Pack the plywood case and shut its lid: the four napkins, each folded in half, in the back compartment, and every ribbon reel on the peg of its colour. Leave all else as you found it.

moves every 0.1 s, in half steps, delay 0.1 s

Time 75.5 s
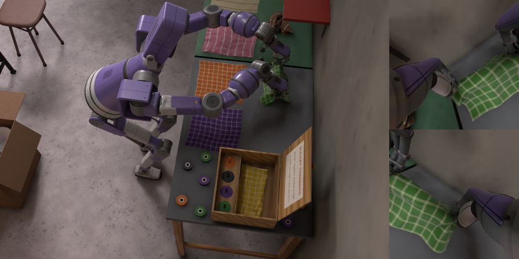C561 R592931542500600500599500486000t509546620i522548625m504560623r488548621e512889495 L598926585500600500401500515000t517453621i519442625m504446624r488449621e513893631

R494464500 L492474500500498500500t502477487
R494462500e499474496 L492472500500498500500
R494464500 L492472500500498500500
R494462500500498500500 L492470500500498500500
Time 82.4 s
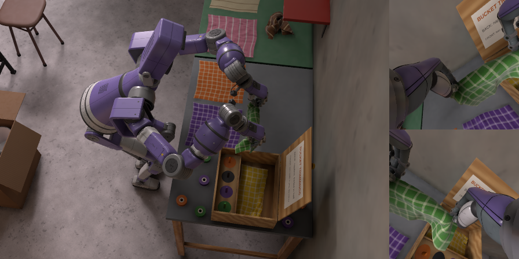C561 R553883448500600500599500488000t509546620i522548625m504560623r488548621e478874414 L558883492500600500401500512000t517453621i519442625m504446624r488449621e517864564

B500462500
B500461500
B500461500
B500461500
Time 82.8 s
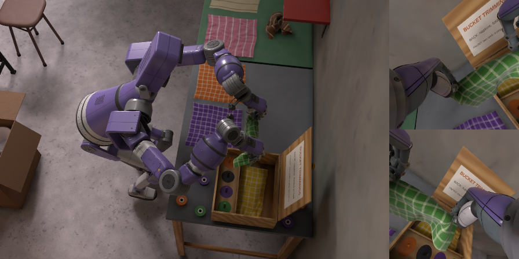C561 R550883432500600500599500488000t509546620i522548625m504560623r488548621e475874398 L556883475500600500401500512000t517453621i519442625m504446624r488449621e514864548

B500463500
B500463500
B500466500
B500468500
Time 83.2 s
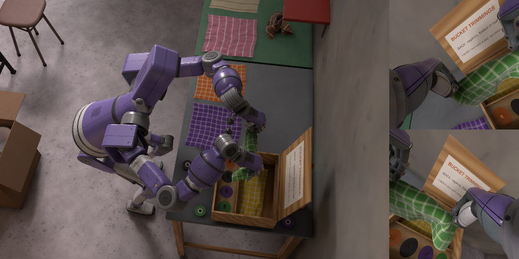C561 R548883416500600500599500488000t509546620i522548625m504560623r488548621e473874382 L554883459500600500401500512000t517453621i519442625m504446624r488449621e512864532

B499471500
B499473500
R499500498 B500477500
B500481500
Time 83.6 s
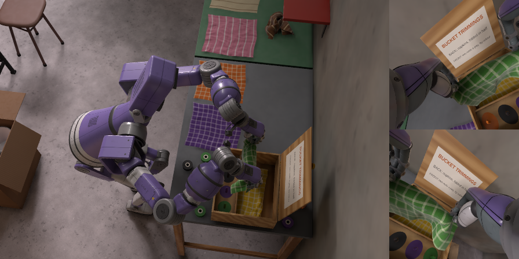C561 R547883404500600500599500488000t509546620i522548625m504560623r488548621e472874370 L552883447500600500401500512000t517453621i519442625m504446624r488449621e511864520

B500485500
B500489500
B500493500
hold
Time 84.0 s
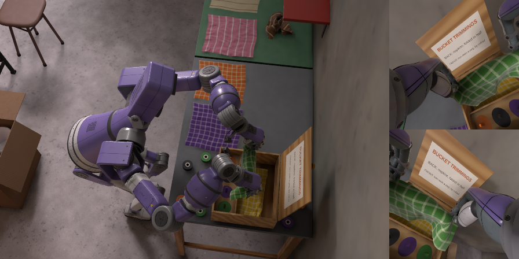C561 R546883398500600500599500488000t509546620i522548625m504560623r488548621e471874363 L551883442500600500401500512000t517453621i519442625m504446624r488449621e510864513

hold
hold
hold
hold
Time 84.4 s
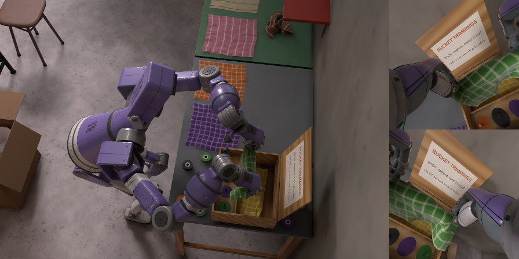C561 R546883398500600500599500488000t509546620i522548625m504560623r488548621e471874362 L551883442500600500401500512000t517453621i519442625m504446624r488449621e510864512

hold
hold
R501500510 L501500510
R504500522 L502500522e499490525
R507500538 L507500538e497486542
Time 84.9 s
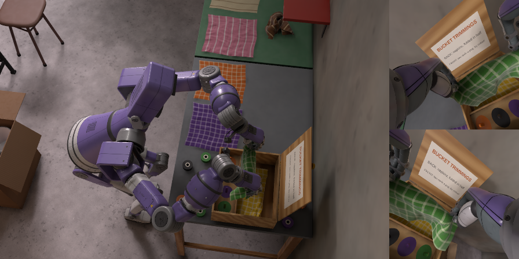C561 R546883398500600500599500488000t509546620i522548625m504560623r488548621e471874362 L551883442500600500401500512000t517453621i519442625m504446624r488449621e510864513

R508500550 L508500550e500496550
R509502562 L510502564e502508558
R510504572 L512502571e500512565
R512502578 L512502578e496510568
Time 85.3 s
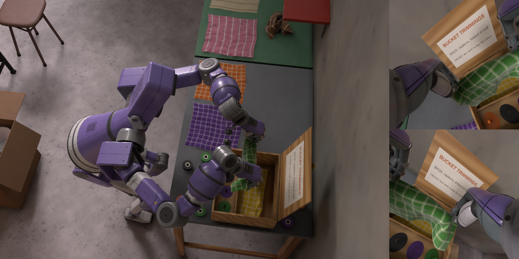C561 R548883408500600500599500488000t509546620i522548625m504560623r488548621e476873367 L553883452500600500401500512000t517453621i519442625m504446624r488449621e510863523

R512500578 L512502578e494512566
R511500576 L511500576e489510565
R511502576 L511500576
R512502580 L512502580
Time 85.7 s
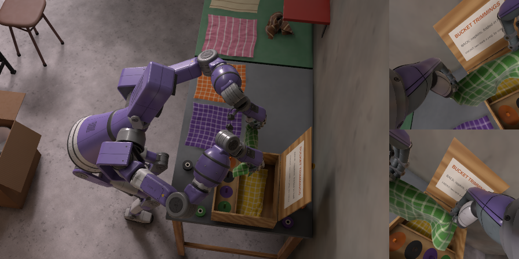C561 R550883425500600500599500488000t509546620i522548625m504560623r488548621e484871376 L555883468500600500401500512000t517453621i519442625m504446624r488449621e508866537

R512500578 L512502578
R513500575 L512502578
R511502576 L511500576
R512502578e523484558 L513500575
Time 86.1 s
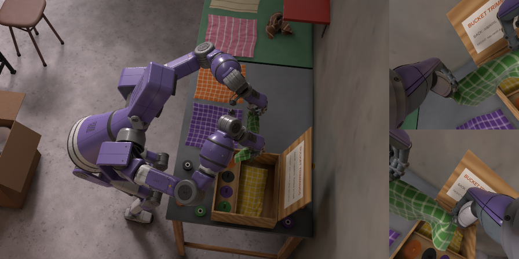C561 R552884441500600500599500488000t509546620i522548625m504560623r488548621e491869388 L558884485500600500401500512000t517453621i519442625m504446624r488449621e505869550

R512502578 L513502575e475510551
R512500578 L512502580e471508552
R512502578 L512502578
R513502575 L511502576
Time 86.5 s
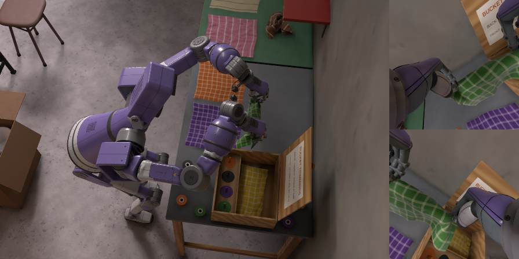C561 R555884458499600499599500488000t509546620i522547625m504560623r488548621e495865401 L560884501500600500401500512000t517453621i519442625m504446624r488449621e500871561

R515504575 L515504575
R523518566 L523520568
R532534553 L532534553
R540550530 L540550530
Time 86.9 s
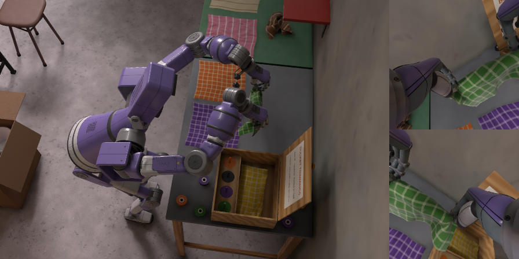C561 R558886474499600500599500488000t509546620i522547625m504560623r488548621e498865416 L563886517500600500401500512000t517453621i519442625m504446624r488449621e495874568

R543560511 L543558513
R546566501 L544566502
R542566501e507528510 L541566499
R534570501 L535568500
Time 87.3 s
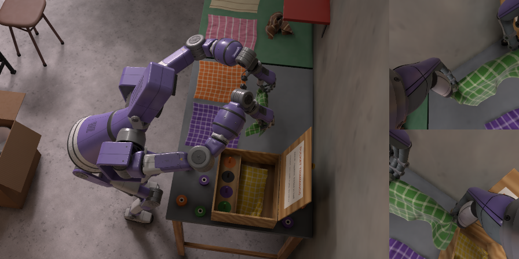C561 R567898478499600499599501488000t509546620i522547625m504560623r488548621e500871422 L572897521500600500401500512000t517453621i519442625m504446624r488449621e496880568

R525572499 L527570499
R516574499 L518570499
R508578500 L512574499e493528506
R504578499 L516572499e498524501
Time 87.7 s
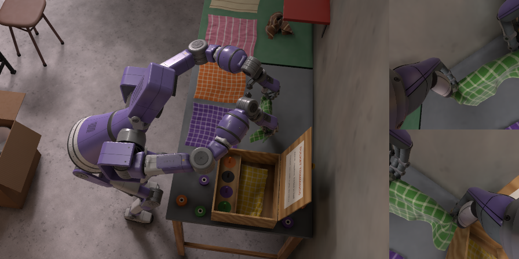C561 R573913478499600500599501488000t509546620i522547625m504560623r488548621e502879423 L578912521500600500401500512000t517453621i519442625m504446624r488449621e497887567

R504574499 L524572495e504522493
R508572500 L536570494
R515564500 L544564494
R516556499 L544556494
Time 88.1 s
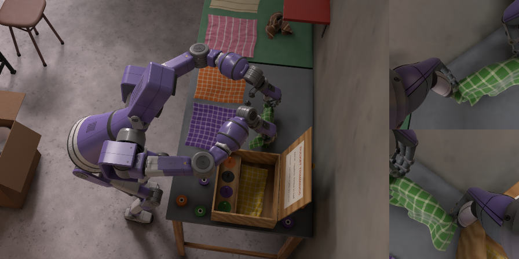C561 R574929478500600500599500488000t509546620i522548625m504560623r488548621e502887422 L583927521499600500401499512000t517453621i519442625m504446624r488449621e498892566

R520546498 L538550493
R520538498 L532540495
R518532499 L526532497
R514524498 L520522496
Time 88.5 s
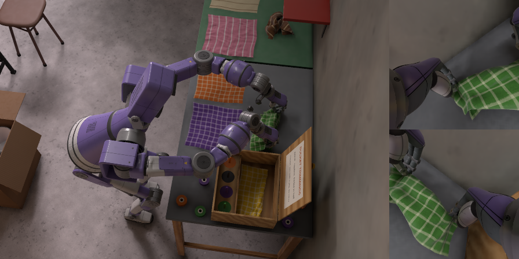C561 R578939478499600500599501488000t509546620i522548625m504560623r488548621e502893425 L591938519499600500401499512000t517453621i519442625m504446624r488449621e502896559

R510516499 L514516498
L506510500
R502502499 L502504501
hold
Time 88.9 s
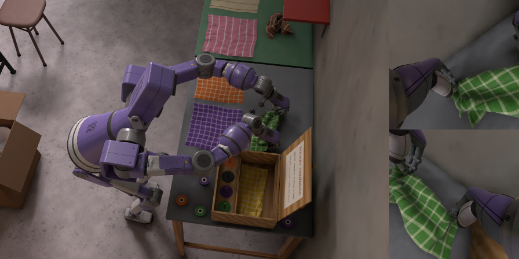C561 R580943478500600500599500488000t509546620i522548625m504560623r488548621e502894427 L594942519500600500401500512000t517453621i519442625m504446624r488449621e504898556

hold
L504500499
Rt508516492i497487493m501499499r499505501 L508498500
Rt506493502i499508501m500509502r498519502 L513498501499502498500
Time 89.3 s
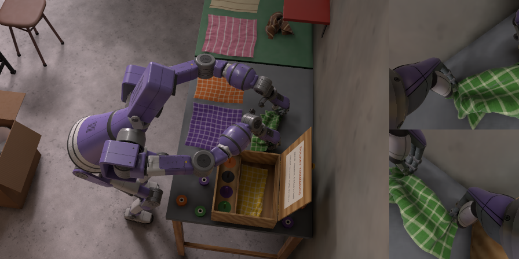C561 R580943478500600500599500488000t509546620i522548625m504560623r488548621e502894427 L595942519500600500401500512000t517453621i519442625m504446624r488449621e504898556

R499498498t506471504i500530502m500519502r499530502 L515498502
R499496498502502499500t505465505i499530502m500520502r499530500 L515500502
R499492498t504469502i499527499r501518498 L517500501
R498492499t501486500r501507498 L518500499
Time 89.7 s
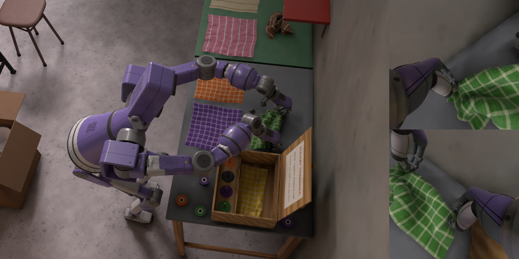C561 R580942477500600500599500487033t514525624i522570627m504576625r486575623e502894427 L598942519501600500401501513000t517453621i519442625m504446624r488449621e505898553

R498490501t500497500i499505499m500501500 L517500501
R498490501 L517502501
R496488499 L517502501
R496486499 L518502499
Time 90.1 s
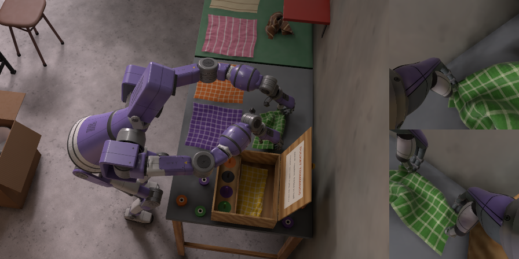C561 R580940477500600501599500487055t515512624i521582625m504581626r487582621e502894426 L601942519500600500401500513000t517453621i519442625m504446624r488449621e507897549

R496486499 L519502501
R496486499 L517502501
R498486499 L517500501
R498488499 L515500500
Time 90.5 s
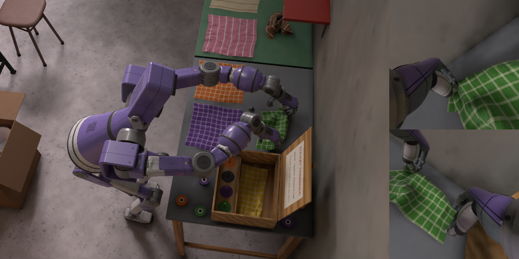C561 R579938477500600501599500487054t515512625i521581625m504581626r487582621e502892425 L605942520500600500401500513000t517453621i519442625m504446624r488449621e509897544

R498494499 L508502500
L504502501
R500498500
Re499492498
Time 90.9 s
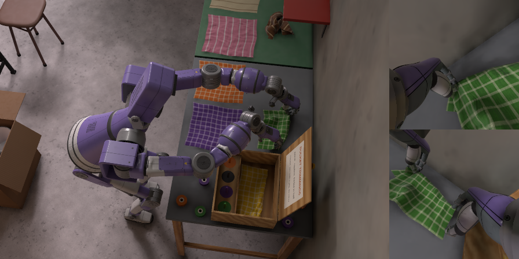C561 R578936477500600501599500487054t515512625i521581625m504581626r487582621e502892424 L607943520500600500401500513000t517453621i519442625m504446624r488449621e510896540

hold
hold
Lt502478488i501521491
Lt501489494i501511495m500499499r499493502
Lt499514502i502492499m500486501r500485501
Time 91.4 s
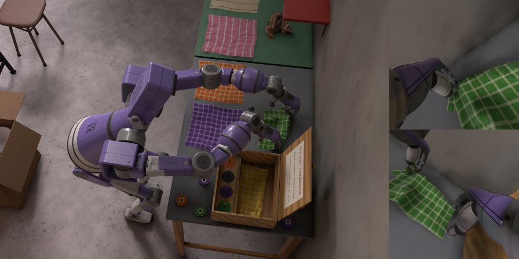C561 R578936477500600501599500487054t515512625i521581625m504581626r487582621e502891424 L607942520501600500401501513000t517453621i519442625m504446624r488449621e510896540

Lt498532504i502481500m500480501r500474501
Lt498536504i501478500m500476502r501480499
Lt499525502
Lt500509500i500493500r500493499
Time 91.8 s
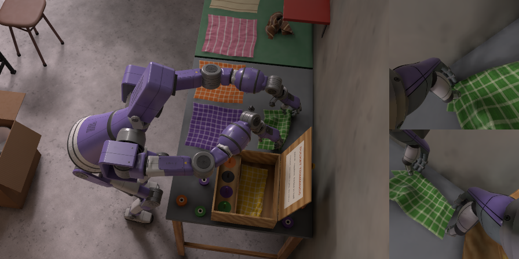C561 R578936477500600501599500487054t515512625i521581625m504581626r487582621e502891424 L607943520501600500401501513036t515478624i521426625m504428625r487426622e510896540

Li500499500
hold
hold
hold
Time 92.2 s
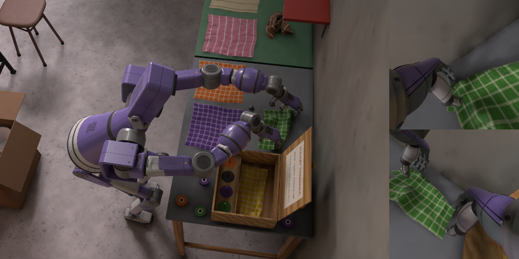C561 R578936477500600501599500487054t515512625i521581625m504581626r487582621e502891424 L607943520501600500401501513052t515487624i521420625m504420626r488419621e510896540

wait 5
L500492500
R500502500 L498484499
R499502502498498499500 L496476499
L492470502501500502500
R499504504 L483468505
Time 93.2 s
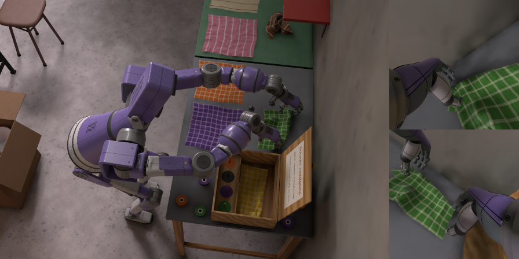C561 R578936477500600500599500488054t515512625i521581625m504581626r487582621e502891424 L607940519501600500401501513052t515487624i521420625m504420626r488419621e510895541

R501506504 L468472505
R502506506 L454486507e477500565
R500506506 L450496508e472500564
R499508504 L448502506e471502560
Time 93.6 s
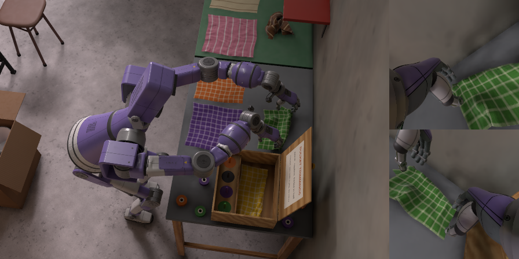C561 R578937478501600499599499488054t515512625i521581625m504581626r487582621e502891425 L601934520500600500401500512052t515487624i521420625m504420626r488419621e507894550

R499510504 L450508506
R499516504 L460520505
R500524506 L470532504
R501526504 L484538502
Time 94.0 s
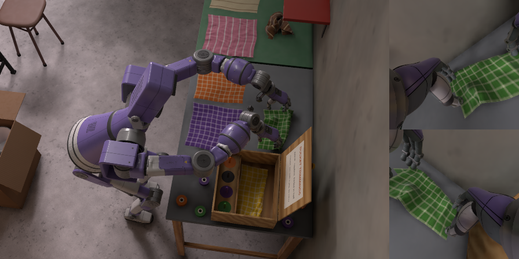C561 R578939479501600499599499488054t515512625i521581625m504581626r487582621e502892426 L591936522500600500401500512052t515487624i521420625m504420626r488419621e501895561

R501522502 L494536500
R500518500 L498528501
R500512500 L500518500
R502506499 L500510500
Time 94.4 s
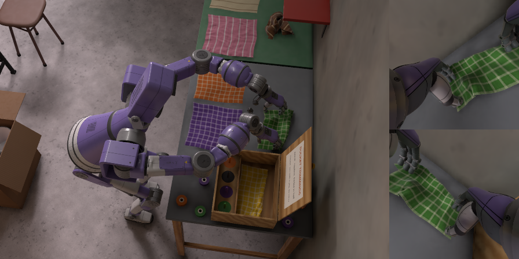C561 R578944479500600499599499488054t515512625i521581625m504581626r487582621e502895427 L588943522500600500401500513052t515487624i521420625m504420626r488419621e499898563

hold
R500500500 L500500500
hold
R500502500 L500502500
R502508499 L500508500499498498500
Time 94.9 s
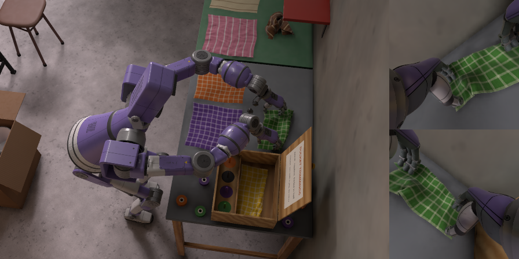C561 R578945479501600499599499488054t515512625i521581625m504581626r487582621e502895427 L588945522500600500401500513052t515487624i521420625m504420626r488419621e499899563

R504514499501500498500 L500516500499498496500
R502514499 L500516500
R499510498 L500510500
R500506500 L500506500
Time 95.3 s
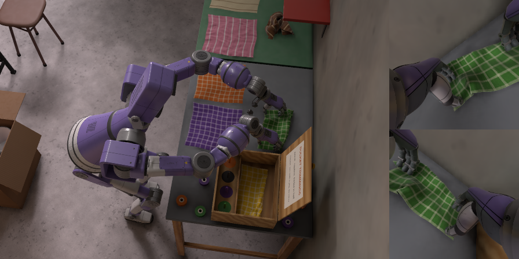C561 R579947479502600500599498488054t515512625i521581625m504581626r487582621e501897427 L588947522501600500401502512052t515487624i521420625m504420626r488419621e499900563

R500506500 L500506500
R500506500
R500508500 L500506500
L500508500
hold
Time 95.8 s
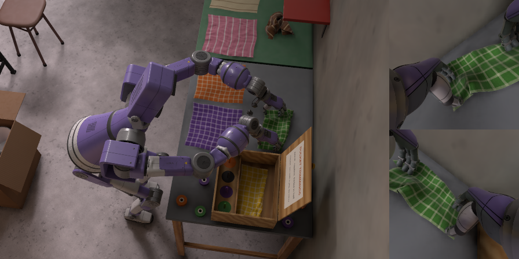C561 R579948479502600500599498488054t515512624i521581625m504581625r487582621e501897427 L588947522502600500401502512052t515487624i521420625m504420625r488419621e499901563

hold
hold
Lm499500500
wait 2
R500506500t500506500i500495500m500495500r500495500 Lt500495500i500505500m500505500r500505500
hold
Ri500495500m500495500r500495500 Lr500505500
Ri500495500m500495500r500495500 Lt500495500i500504500m500505500r500505500
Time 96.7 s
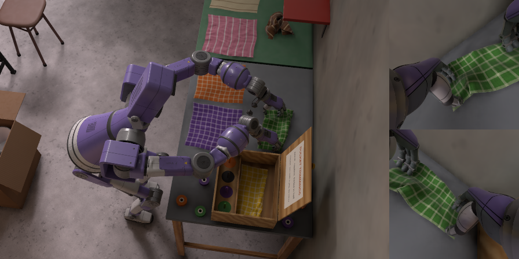C561 R579948479502600500599498488049t515514625i521577625m504577625r487577621e501897427 L588947522502600500401502512048t515486624i521424625m504423625r488423621e499901563

Rt500505500i500495500m500495500r500495500 L502506501i500504500m500505500r500505500
Ri500495500m500495500r500495500 Lt500499500i500504500r500505500
R504508499i500495500m500495500r500495500 Li500504500m500505500r500505500
Rt500506500i500495500m500495500r500495500 L502508501i500504500m500505500r500505500
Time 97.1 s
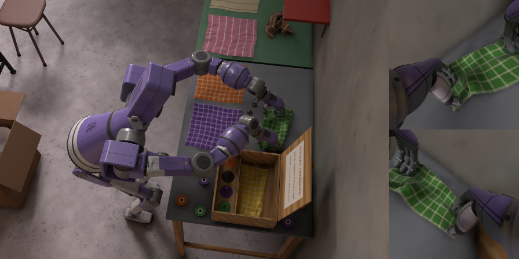C561 R579948479501600500599499488043t515514625i521572625m504572625r487572621e501897427 L588947522501600500401501512043t515486625i521428625m504428625r488429621e499901563

R502506499t500502500i500495500m500495500r500495500 Lt500499500i500504500r500505500
Ri500495500m500495500r500495500 Li500504500m500505500r500505500
Ri500495500m500495500r500495500 Li500504500m500505500r500505500
Ri500495500m500495500r500495500 Li500504500m500505500r500505500
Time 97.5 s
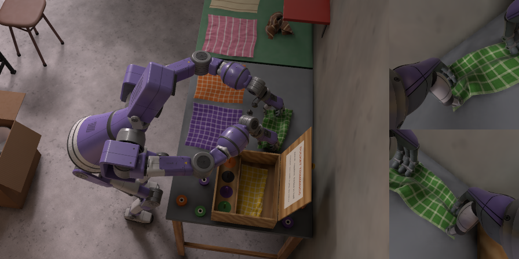C561 R579947479501600500599499488038t514513625i521566625m504566625r487566621e501897427 L589947522502600500401502512039t515487625i521432625m504434625r488435621e499901563

Ri500495500m500495500r500495500 Li500505500m500505500r500505500
Ri500494500m500495500r500495500 Li500505500m500505500r500505500
R502508499i500494500m500495500r500495500 Li500505500m500505500r500505500
Ri500494500m500495500r500495500 Li500505500m500505500r500505500
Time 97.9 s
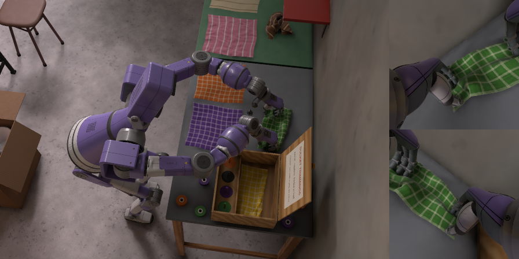C561 R579947479502600500599498488032t514513625i521561626m504560625r487560622e501897427 L589947522502600499401502512034t515487625i521437625m504440625r488441622e499901563

Ri500494500m500495500r500495500 Li500505500m500505500r500505500
Ri500493500m500495500r500495500 Li500505500m500505500r500505500
R499506498i500493500m500494500r500495500 Li500505500m500506500r500505500
Ri500492499m500494500r500495500 Li500505500m500506500r500505500
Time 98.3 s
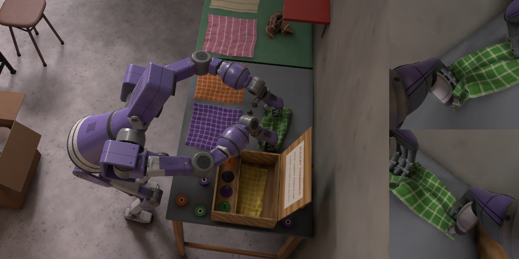C561 R579947479502600500599498488025t515514625i521555627m504554626r487554622e501897427 L589947522502600499401502512029t515487625i521442626m504445626r488447622e499901563

R500508500i500493498m500494500r500495500 Li500506500m500501500r500505500
Rt500508499i500497499m500499499r500496500 Li500506500
Rt500513499i499497499m500499499 L497508503i500506499
Rt501518498i499494498m500497498 Lt500492500i500504499m501501500
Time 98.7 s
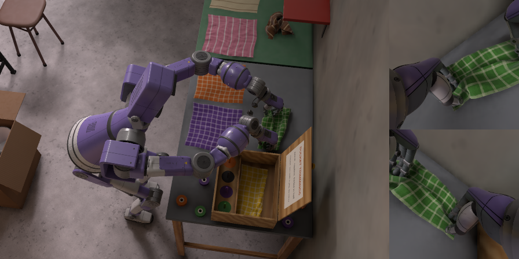C561 R579948479502600500599498488018t515515625i521547625m504550625r487548622e501897427 L589947522502600500401502512023t515486625i521448626m504447626r487453622e499901563

Rt501518498i499494498 Lt500488499i500503499m501504499
Rt501516497m500496499 Lt501484498i500504498m501506498
Rt501513498m500496500 L500508500t501484497i500506498m500507498
Rt501511498 L502508499
